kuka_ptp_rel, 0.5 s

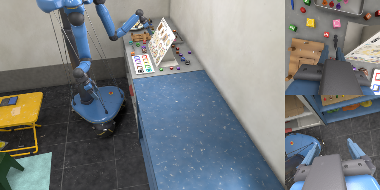R joints 73 -7 120 28 -112 -84, 259 -463 773, 40 16 -90, 38 -93 0, 94. L joints 27 8 124 1 -106 -3, 478 412 881, 41 18 -90, 39 -92 -1, 27. Torso joints 586. Base. Camera 972 -1713 1884, -21 74 -63, 97 24 -4

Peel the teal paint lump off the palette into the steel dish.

L: PTP_REL {A1 -19.00, A2 -5.23, A3 5.67, A4 -8.39, A5 -1.13, A6 14.86}
